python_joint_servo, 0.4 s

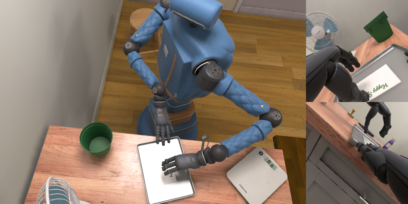R joints 66 -17 -96 88 -150 47 -136, 264 323 989, 8 28 -96, 23 93 29, 31, tips 58 103 74, 34 145 93, 6 157 97, -22 148 92. L joints 104 134 -109 125 108 -25 -34, 307 535 1086, 46 -5 -89, -88 9 -46, 60, tips 17 -8 124, 27 -85 125, 6 -85 125, -16 -85 121. Torso joints 443. Camera 543 742 2161, -21 -44 -87, -94 32 7
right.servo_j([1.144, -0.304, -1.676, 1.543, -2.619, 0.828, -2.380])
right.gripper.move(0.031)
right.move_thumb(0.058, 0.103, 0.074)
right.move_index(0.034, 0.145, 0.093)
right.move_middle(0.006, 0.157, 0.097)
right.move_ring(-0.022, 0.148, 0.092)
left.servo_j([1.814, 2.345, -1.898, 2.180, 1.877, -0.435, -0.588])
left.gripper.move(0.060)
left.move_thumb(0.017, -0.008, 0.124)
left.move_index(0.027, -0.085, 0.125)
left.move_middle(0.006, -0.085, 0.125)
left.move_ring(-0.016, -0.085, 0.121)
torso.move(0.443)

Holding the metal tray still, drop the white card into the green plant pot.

right.servo_j([1.149, -0.324, -1.703, 1.495, -2.559, 0.835, -2.404])
right.gripper.move(0.015)
right.move_thumb(0.058, 0.104, 0.075)
right.move_index(0.033, 0.138, 0.101)
right.move_middle(0.006, 0.148, 0.106)
right.move_ring(-0.021, 0.136, 0.105)
left.servo_j([1.846, 2.348, -1.978, 2.161, 1.879, -0.406, -0.645])
left.move_thumb(0.016, -0.008, 0.124)
